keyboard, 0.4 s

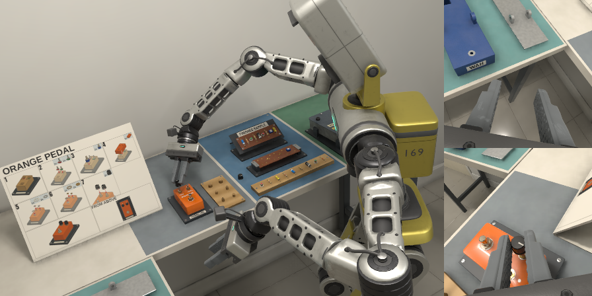R -265 890 1251, -28 58 -76, -94 0 34, 16. L -135 820 830, -72 68 14, 19 0 98, 39. Base. Camera 982, -7 53 84, 99 14 0

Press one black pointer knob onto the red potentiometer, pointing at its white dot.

R> d1 f8 s1 i1 e1 x16
